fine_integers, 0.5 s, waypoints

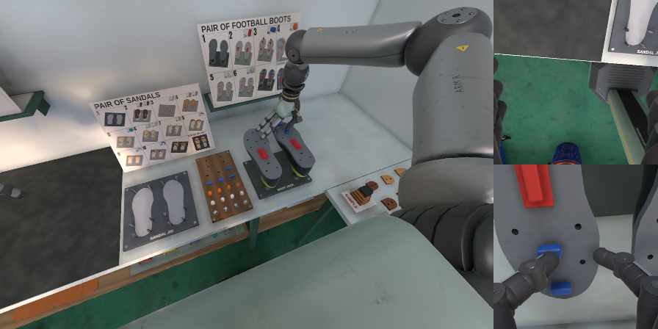R 590 -362 156, 2 2 -100, 1 100 2, 30, tips 0 -24 143, 23 100 131, 0 23 147, -23 100 131. L 451 425 333, 0 0 -100, 0 -100 0, 126, tips 0 76 145, 23 -74 147, 0 -74 147, -23 -74 147. Base. Head -21 53. Camera 120 -25 662, 56 -22 -80, -36 -93 0
59039,-36172,15642,128,31237,240,3018,0,-2438,14313,2303,10029,13128,0,2350,14652,-2303,10030,13127,45077,42543,33297,31397,-9,-1,12610,0,7574,14486,2303,-7410,14652,0,-7410,14652,-2303,-7410,14652,0,0,0,-3673,9258

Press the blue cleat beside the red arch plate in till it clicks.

58912,-36177,15167,107,31335,501,3324,0,-2742,14631,2303,10366,12796,0,2301,14654,-2303,10367,12796,45333,42477,33248,31416,-13,-47,12610,0,7574,14486,2303,-7410,14652,0,-7410,14652,-2303,-7410,14652,-9,8,6,-3669,9257
